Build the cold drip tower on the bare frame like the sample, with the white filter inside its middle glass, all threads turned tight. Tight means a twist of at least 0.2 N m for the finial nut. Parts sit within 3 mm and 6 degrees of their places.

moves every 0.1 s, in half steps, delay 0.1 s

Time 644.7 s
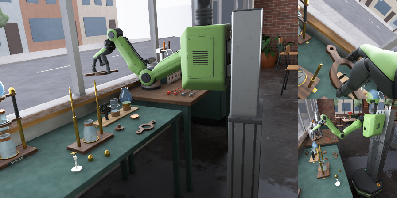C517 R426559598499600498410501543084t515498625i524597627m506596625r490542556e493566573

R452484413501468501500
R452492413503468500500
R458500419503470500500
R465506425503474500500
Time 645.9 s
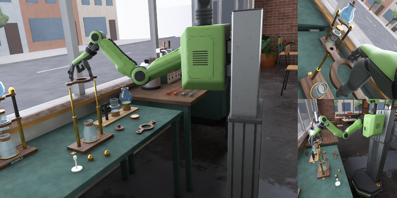C517 R409562566500600501400500502084t515498625i524597627m506596625r490542556e486561553

R500498500500500500500
R500500500
R503508500t500518501i499495501m501485500r500501500
R503514500499500499500
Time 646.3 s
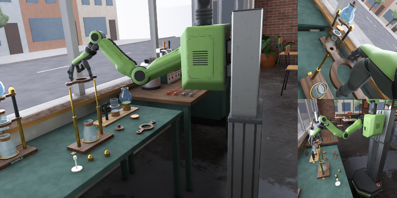C517 R409563566500600501400500502084t515498625i524597627m506596625r490542556e486561553

R501514501499502499500
R500514500
R500516500
R500514500
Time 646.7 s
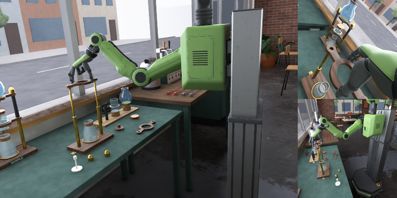C517 R409566566500600500400500502084t515498625i524597627m506595626r490543556e487563552

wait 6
R500500497
hold
hold
R500500500500500500500
hold
R500510500
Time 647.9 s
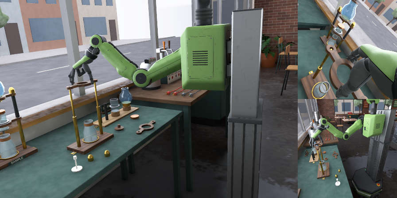C517 R409567566500600500400500502084t515498625i524597627m506595626r490543556e487564552

R500522500
R501536501
R501546501
R501556499
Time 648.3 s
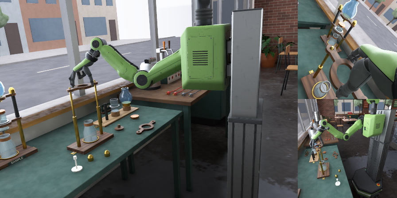C517 R409572566500600500400500502084t515498625i524597627m506595626r490543556e488567552

R500562497499500501500
R500566497
R500568500
R500566500
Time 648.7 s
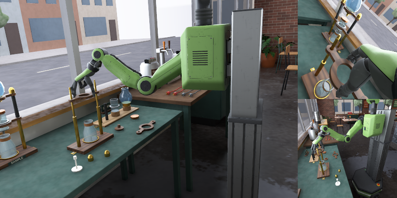C517 R409587566500600499400500502084t515498625i524597627m506595626r490543556e494576550

R501560499
R501548499
R500540500
R500530500
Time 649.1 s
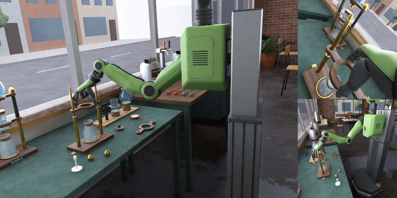C517 R409599566500600499400500502084t515498625i523597627m506595626r490543556e497580549

R501520499
R501508499
hold
R500500500
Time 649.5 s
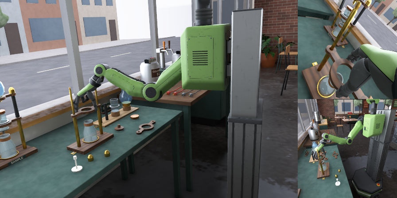C517 R409603566500600499400500502084t515498625i523597627m506595626r490543556e498581548

hold
Rt501513501i500497501m500489500
R501500501t500504500i500499500m500496500
Rt500499500i500501500m500501500
Rt500498500i500502500m500502500
Rt500497500i500503499m500503500
Rt500497500i500502499m500503500
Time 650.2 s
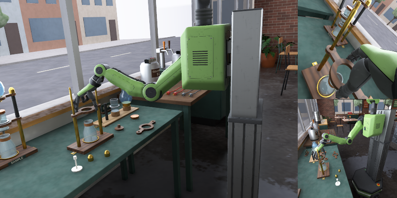C517 R409603566500600499400500502088t515495624i524599626m506597626r490543556e498582549

Rm500503500
Ri500503499
R500498500
R500488500i500504499
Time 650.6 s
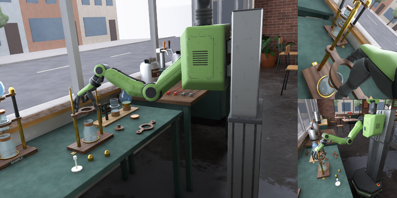C517 R409603566500600499400500502093t515492624i524599626m506601626r490543556e498582549

R500474500t500503500i500506498m500497500r500497510
R500458500t500508501i500504499m500496500
R496448502t500505501i500499500m500498500
R480444517499508499500t500501500m500498500
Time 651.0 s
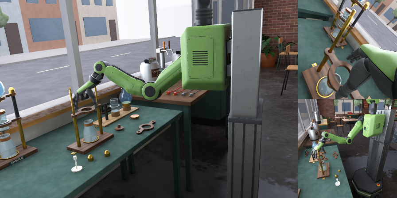C517 R409596566500600499400500502088t515498625i524603625m506598626r490540565e495578549

R462448533496516499500t500501499i500490500m500496500
R455462553494524500500t500501499i500491500
R457476569494530503500t500502499i500497499m500496499
R470488578493532505500t500501500i500501500m500500499
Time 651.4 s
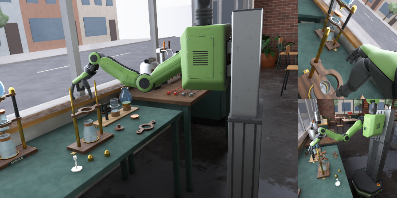C517 R402587572500600497401500513080t515499625i524593626m506595626r490540566e490569555

R483496582493534507500t500509501i500497500m500496500r500500499
R496504585493534507500t500502500i500497500m500498500r500500501
R506510592495532509500t500507500i500497500m500496500r500500499
R516516593496532510500t500497499i500501500m500499500r500500501
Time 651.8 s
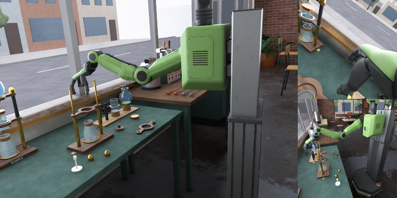C517 R398586590495600492407498538072t515505625i523591626m506591625r490540565e489563565

R524520592495532509500t500498500i500501500m500501501
R531524590495532509500
R536524589496530510500m500501500
R541526586499530510500
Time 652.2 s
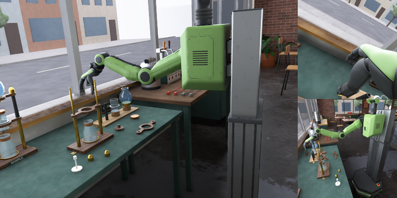C517 R402590610486598490420494559074t515503625i524592626m506592626r490540566e494566574

R544526586499530510500
R548528587499530510500
R550528585499528510500
R548526581498528509500
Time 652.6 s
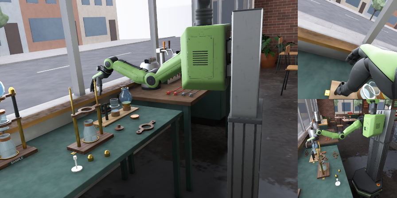C517 R413596631475597494438489578074t515503625i524592626m506592625r490540566e505574583

R547526583498528509500
R547528583498528511500
R547528583498528511500
R542526576496526510500
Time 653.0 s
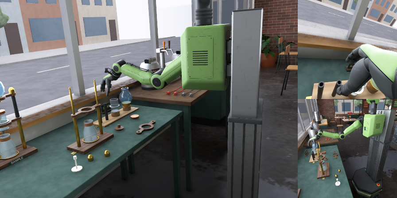C517 R421602647468595498455487588074t515503625i524592626m506592625r490540566e511575589

R537526569496522510500
R528526555498518509500
R522524541499514507500
R512522522499508504500
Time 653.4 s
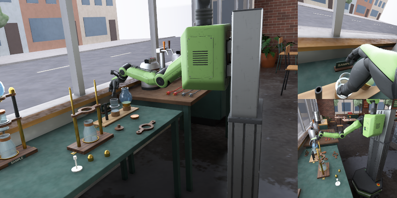C517 R429608663460592502473486595074t515503625i524592626m506592625r490540566e516574595

R506522508
R501512501
R501504501
hold
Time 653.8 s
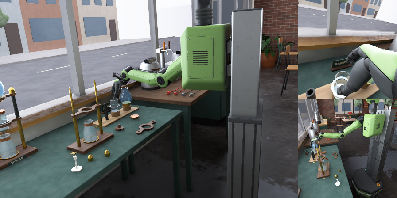C517 R430612664459591502475487596074t515503625i524592626m506592625r490540566e516574595

hold
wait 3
R499498499
hold
hold
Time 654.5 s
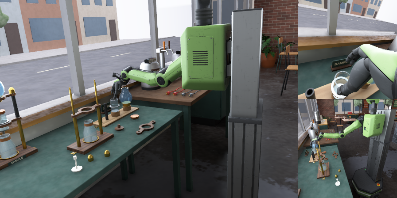C517 R430612665459591502475487596074t515503625i524592626m506592625r490540566e516574595

R499500499500500500500
hold
R499504501
R499514501
R497524500500498500500
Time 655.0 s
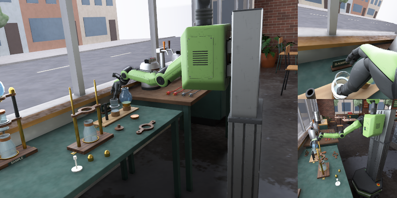C517 R430613665459591502474487596074t515503625i524592626m506592625r490540566e515574595

R499532499
R500534500500498500500
R501532501
R500526500
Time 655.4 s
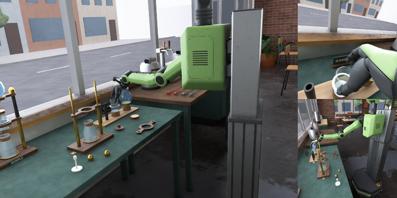C517 R430620665459591501473487595074t515503625i524592626m506592625r490540566e514573595

R500518500501498501500
R500510500
hold
R500500500
